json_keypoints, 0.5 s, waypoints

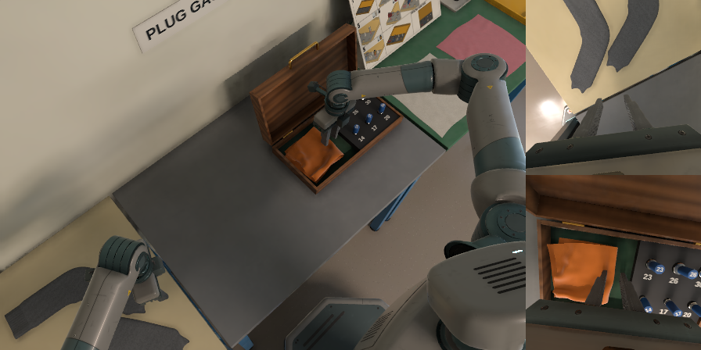R 583 -371 32, 0 0 -100, -3 -100 0, 30. L 543 304 158, -1 0 -100, 93 -37 -1, 50. Base. Camera 200 233 1176, 34 -28 -90, -68 -73 -3
{"right": {"points": [584.0, -371.2, 152.3, 584.3, -346.2, 32.3, 582.7, -396.2, 32.3]}, "left": {"points": [544.1, 303.8, 277.9, 575.5, 290.5, 157.6, 510.1, 316.5, 158.2]}, "base": [0.0, 0.0, 0.000]}

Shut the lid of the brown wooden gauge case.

{"right": {"points": [572.1, -387.5, 203.7, 572.4, -362.5, 83.7, 570.8, -412.5, 83.7]}, "left": {"points": [544.0, 303.6, 278.1, 575.4, 290.2, 157.8, 510.0, 316.1, 158.4]}}
